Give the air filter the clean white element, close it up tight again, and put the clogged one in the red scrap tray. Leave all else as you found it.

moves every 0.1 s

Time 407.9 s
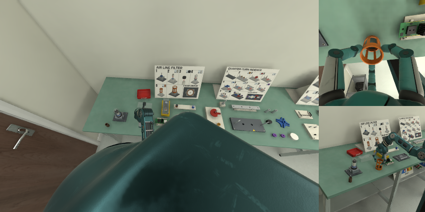C561 R465698324500600500575500434052t500465652i530517652m471517652e485647248

R500476500
R500463500
R500454500
R500450500
R499449500
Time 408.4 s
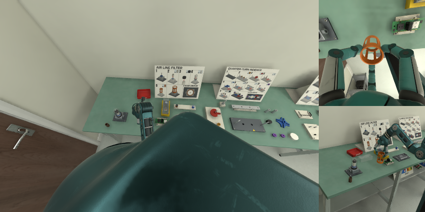C561 R465679324500600500575500434052t500465652i530517652m471517652e485647252

R497450501
R488458504499498501500
R474472509499495501500
R461485514500493500500
R452495517500493499500
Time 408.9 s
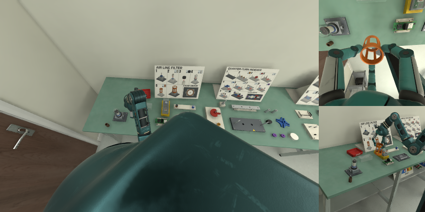C561 R457661327500600500578500437052t500465652i530517652m471517652e480643266

R448499517500493500500
R448500517500492501500
R448500517500492501500
R448499518500492501500
R450499517501492501500
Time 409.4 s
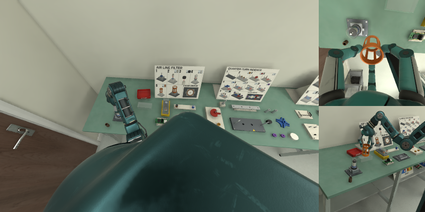C561 R428660337500600499587499450052t500465652i530517652m471517652e467635277

R454500516501493501500
R462504513501494500500
R475510509501496501500
R488511505501498501500
R496506502
